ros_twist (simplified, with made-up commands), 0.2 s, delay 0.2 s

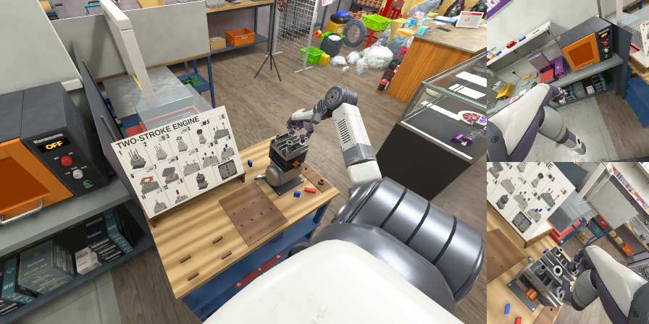R 428 -654 269, 0 0 -100, 100 5 0, 12, tips 17 28 107, 17 66 108, 7 44 74, -10 40 66, -21 39 59. L 395 466 515, 0 -17 -98, -100 -1 0, 96, tips 15 12 123, 21 -106 124, 4 -106 125, -13 -107 122, -28 -104 102. Base. Head -44 47. Camera 107 -56 816, 49 -48 -73, -70 -72 0

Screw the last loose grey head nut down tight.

right_twist: {linear: {x: -0.024, y: -0.013, z: -0.005}, angular: {x: 0.01, y: -0.01, z: 1.09}}
right_gripper: {position: 0.012}
right_thumb: {thumb_x: 0.000, thumb_y: 0.000, thumb_z: 0.000}
right_index: {index_x: 0.000, index_y: 0.000, index_z: 0.000}
right_middle: {middle_x: 0.000, middle_y: 0.000, middle_z: 0.000}
right_ring: {ring_x: 0.000, ring_y: 0.000, ring_z: 0.000}
right_little: {little_x: 0.000, little_y: 0.000, little_z: 0.000}
left_twist: {linear: {x: 0.000, y: 0.000, z: 0.000}, angular: {x: 0.00, y: 0.00, z: 0.00}}
left_gripper: {position: 0.096}
left_thumb: {thumb_x: 0.000, thumb_y: 0.000, thumb_z: 0.000}
left_index: {index_x: 0.000, index_y: 0.000, index_z: 0.000}
left_middle: {middle_x: 0.000, middle_y: 0.000, middle_z: 0.000}
left_ring: {ring_x: 0.000, ring_y: 0.000, ring_z: 0.000}
left_little: {little_x: 0.000, little_y: 0.000, little_z: 0.000}
cmd_vel: {linear: {x: 0.000, y: 0.000}, angular: {z: 0.00}}
head: {pan: 0.00, tilt: 0.00}
